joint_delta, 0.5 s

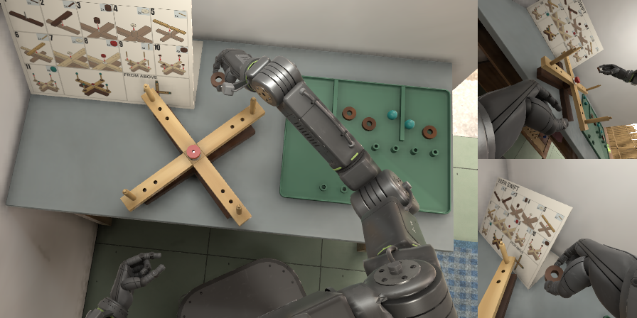R joints 22 25 -21 95 31 -62 42, 586 -162 196, 8 46 -88, 98 -18 0, 16, tips 13 19 104, 13 57 105, 5 38 53, -9 36 47, -18 35 43. L joints -30 35 -19 101 132 -32 -12, 288 110 107, 1 -100 1, -91 0 41, 8, tips 12 -25 105, 13 -54 106, 6 -37 62, -8 -33 55, -18 -33 50. Torso joints 856. Base. Camera 187 -37 1130, 23 -10 -97, -40 -92 0

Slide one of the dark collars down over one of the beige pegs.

R658346385308434524525485t501518496i502483495m500500500r500500500l501499501 L499500500501500500500501t500500500i499500500m500500500r500500500l500500500 B500500500
